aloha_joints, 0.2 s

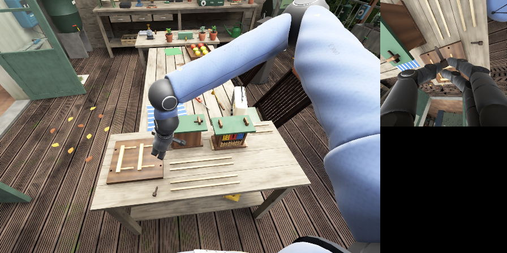R joints 99 18 -110 128 -68 -24 43, 588 65 241, 30 17 -94, -87 46 -20, 2, tips 0 -13 175, 15 16 178, -15 5 174. Torso joints 826. Base. Camera 136 -12 861, 67 -7 -73, -11 -99 0
[1.726, 0.312, -1.916, 2.241, -1.179, -0.414, 0.759, 0.01, 0.000, -0.013, 0.175, 0.015, 0.016, 0.178, -0.015, 0.005, 0.174, 0.826, 0.000, 0.000, 0.000]

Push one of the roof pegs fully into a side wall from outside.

[1.753, 0.432, -1.923, 2.244, -1.148, -0.401, 0.632, 0.00, 0.000, -0.005, 0.171, 0.015, 0.003, 0.173, -0.015, 0.006, 0.174, 0.829, 0.000, 0.000, 0.000]
